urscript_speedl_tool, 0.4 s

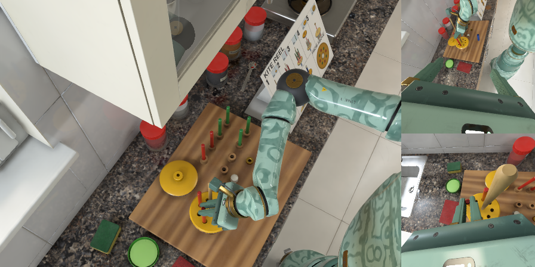R -25 1052 326, -64 75 15, 23 0 97, 10. L 34 814 -39, 4 67 74, 83 39 -39, 110. Camera 1325, -3 88 47, 100 3 0

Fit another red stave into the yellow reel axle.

speedl(in_tool([-0.023, 0.000, 0.026, 0.00, 0.00, 0.00]), a=5) # right
rq_move(254) # right
speedl(in_tool([0.000, 0.000, 0.000, 0.00, 0.00, 0.00]), a=5) # left
rq_move(0) # left
